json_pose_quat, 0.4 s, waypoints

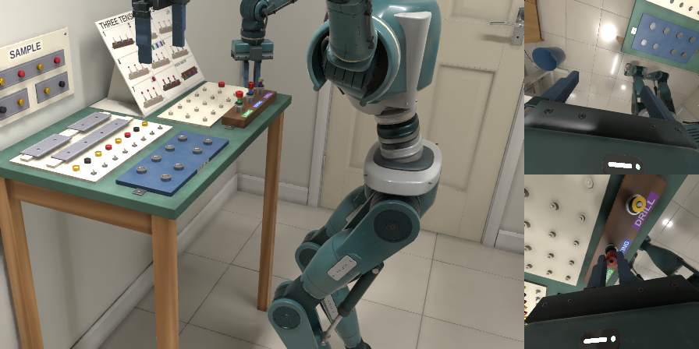R 394 -178 946, 0 0 -100, -80 -60 0, 19. L 333 464 1205, 0 0 -100, 0 -100 0, 110. Base. Camera -126 1332 1466, 26 -85 -45, -95 -32 5
{"right": {"position": [0.394, -0.178, 0.946], "rotation": [0.000, -0.893, 0.450, 0.001], "gripper": 0.019}, "left": {"position": [0.333, 0.464, 1.205], "rotation": [0.000, 1.000, 0.001, 0.001], "gripper": 0.110}, "base": [0.000, 0.000, 0.000]}

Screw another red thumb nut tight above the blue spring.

{"right": {"position": [0.393, -0.179, 0.945], "rotation": [0.001, -0.602, 0.799, 0.000], "gripper": 0.013}}
